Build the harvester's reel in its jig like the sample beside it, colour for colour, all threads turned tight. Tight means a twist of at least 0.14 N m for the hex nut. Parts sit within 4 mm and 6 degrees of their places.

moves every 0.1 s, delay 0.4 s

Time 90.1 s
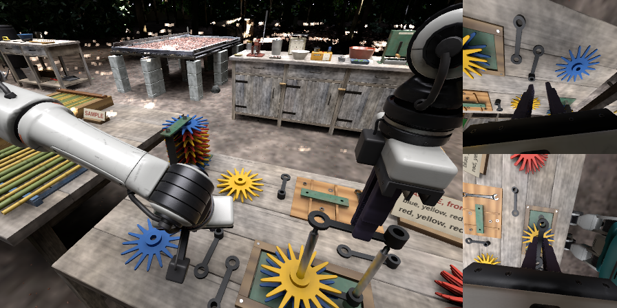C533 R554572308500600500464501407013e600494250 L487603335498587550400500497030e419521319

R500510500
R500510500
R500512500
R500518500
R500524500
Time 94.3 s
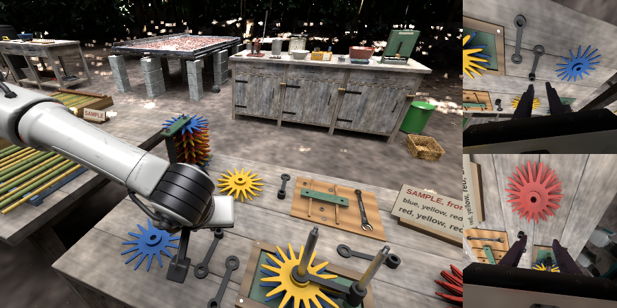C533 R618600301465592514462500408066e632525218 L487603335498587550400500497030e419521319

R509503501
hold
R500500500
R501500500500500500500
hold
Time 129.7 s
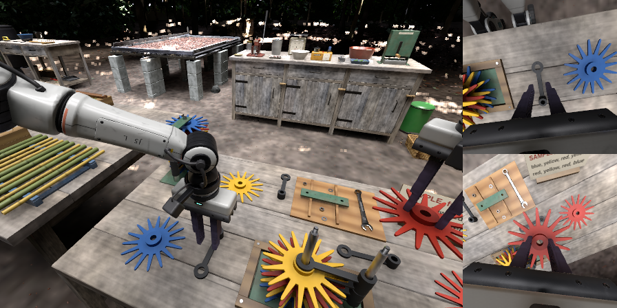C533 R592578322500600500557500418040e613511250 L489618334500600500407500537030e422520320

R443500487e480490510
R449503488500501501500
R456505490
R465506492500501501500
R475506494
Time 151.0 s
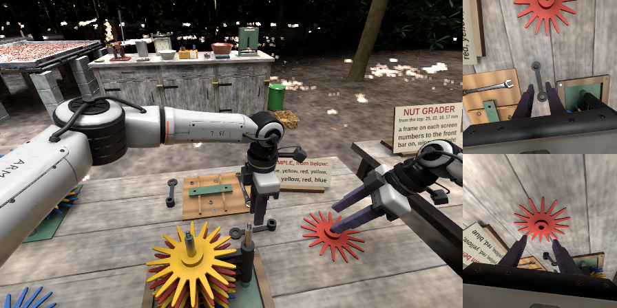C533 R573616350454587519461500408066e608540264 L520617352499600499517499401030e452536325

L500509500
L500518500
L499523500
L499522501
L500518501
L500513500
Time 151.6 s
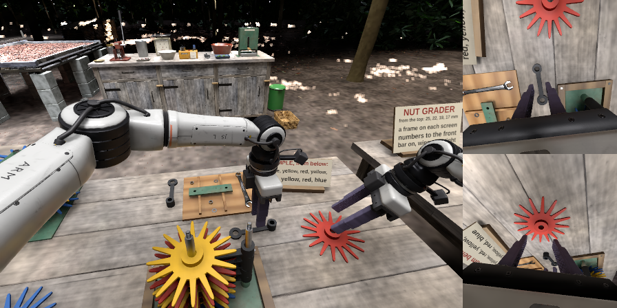C533 R573615350454587519461500408066e608540264 L521620352500600500520500402030e453537325

L500507500
hold
hold
L499500500500499500476
hold
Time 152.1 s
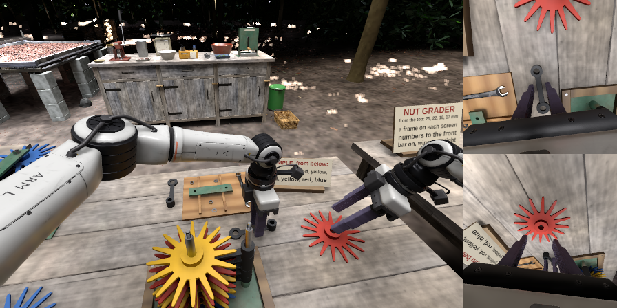C533 R573616350454587519461500408066e608540264 L521630352500600500520500402030e454543325

hold
hold
hold
hold
L500498500
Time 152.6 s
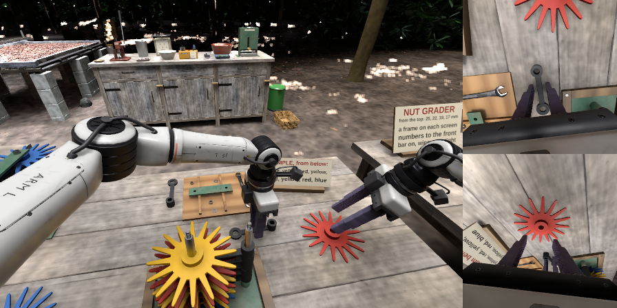C533 R573615350454587519461500408066e608540264 L521631352500600500521500402030e454543325

L500488500
L499476498
L497464493500501500500
L494455487
L491450485
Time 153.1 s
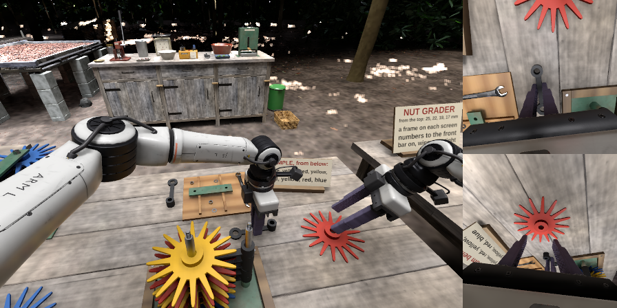C533 R573615350454587519461500408066e608540264 L521631352500600500521500402013e454543325

L490448483
L489449480499501501500e484471496
L488450477e484470494
L486453474
L484457470499501500500
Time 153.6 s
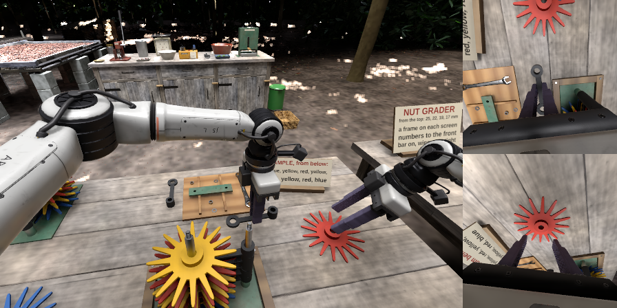C533 R573615350454587519461499408066e608540264 L519613349500600500520500402013e447532325

L481461466
L480467464499501501500
L481476464499502501500
L482485467
L485492473
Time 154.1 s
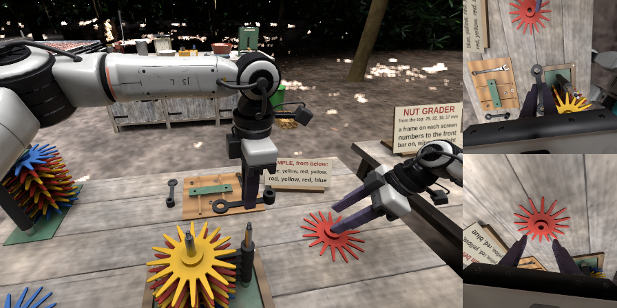C533 R573616350454587519461499408066e608540264 L511584335501600501518500402013e437518322

L489497479
L494500489
L498501497500501500500
hold
L501500500
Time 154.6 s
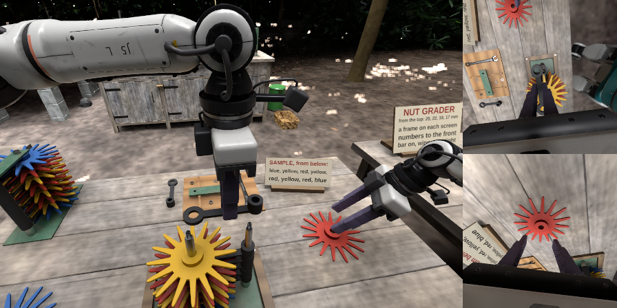C533 R573616350454587519461500408066e608540264 L501572317500600500516500401013e426512318

hold
hold
L500505500
L500510500
L499512500
L499511500500499500500
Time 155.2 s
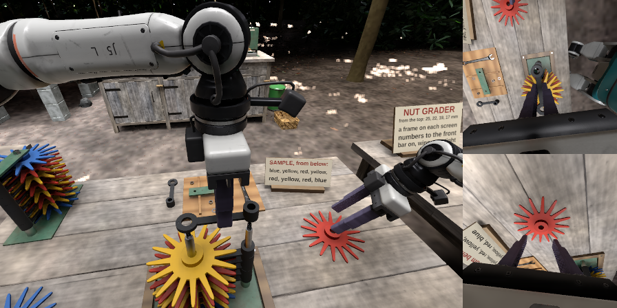C533 R573616350454587519461500408066e608540264 L500572314500600500515500401013e425512318

L500511500
L500511500e500500500
L500511500e500500500
L501511500e500505502
L500519500e500509503
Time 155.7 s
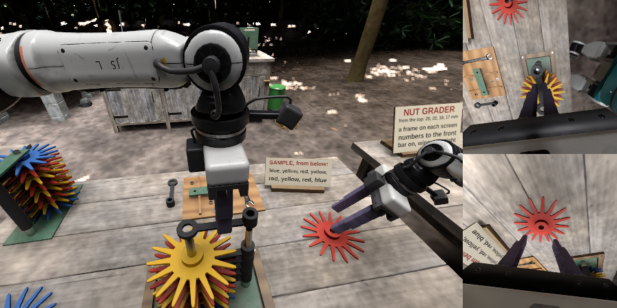C533 R573616350454587519461500408066e608540264 L499577314500600500516500401013e425514319

L500525500
L500524500
L500519500
L500510500
L500503500
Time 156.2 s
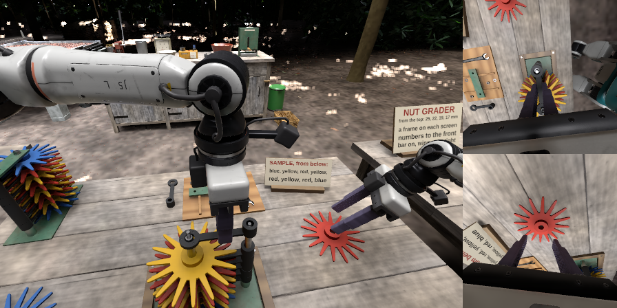C533 R573616350454587519461500408066e608540264 L499584314500600500516500401013e425516319

hold
hold
R500509500
R500518500
R500524500
R500523500501500500500
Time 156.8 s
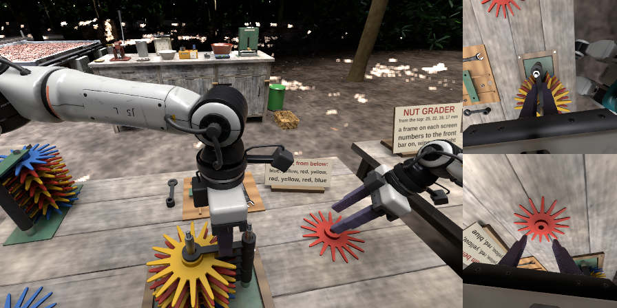C533 R573616350454587519461500408066e608540264 L500592314500600500516500401013e425520321

R500518500
R500513500500500500464 L500500500500500500513
R500507500
hold
hold
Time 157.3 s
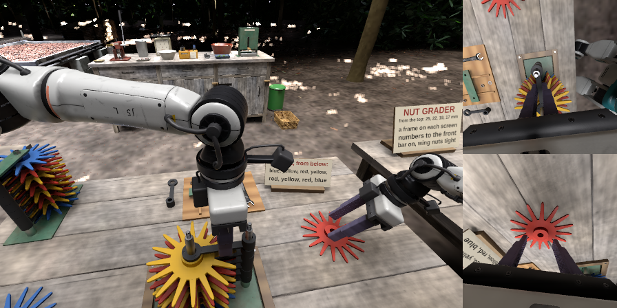C533 R573625350454587519461500408066e606545265 L500592314500600500516500401013e425520321

R500500500
hold
R499498500 L500498500500500500520
R497488500 L499487504
R492475500500499500500 L498476511
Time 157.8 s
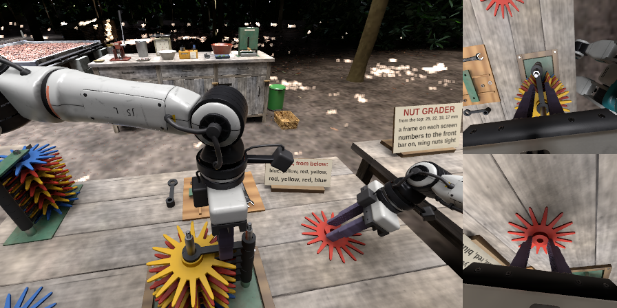C533 R573628350454587519461500408038e606547265 L500592314500600500516500401026e425520321

R478466499500497500500 L495478528
R464462498500495500500 L490487545499500501500
R457460497500494500500 L478502552499500505500
R455459497500494500500 L468514551499500510500e500506502
R454458497500494501500 L462522547499500512500e503507503
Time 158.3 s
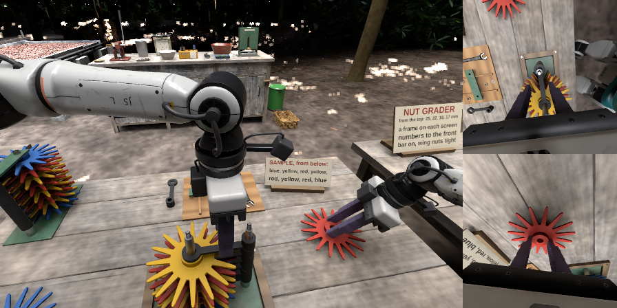C533 R571623350454587519461500408038e606544265 L499587316500600500516500401046e424518320

R455459497499494501500 L459526544499500514500e506509504
R455460497499494500500 L457529542498500514500e509511505
R455458497500494500500 L459531541498501514500
R456458495500494501500 L459532541499501514500
R457459493500494501500 L461532540499500514500
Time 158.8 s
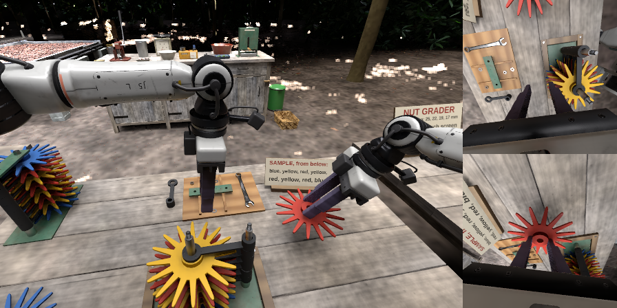C533 R548601348452587515471501404038e602531267 L486589342488599497516499401046e423521320

R458461485500494500500e480475502 L464529537499500513500
R459464476500494500500 L468526533500501511500
R458475467500493501500 L474520526500501509500
R456488461500492501500 L481515519500501507500
R456496458500492500500 L491509511
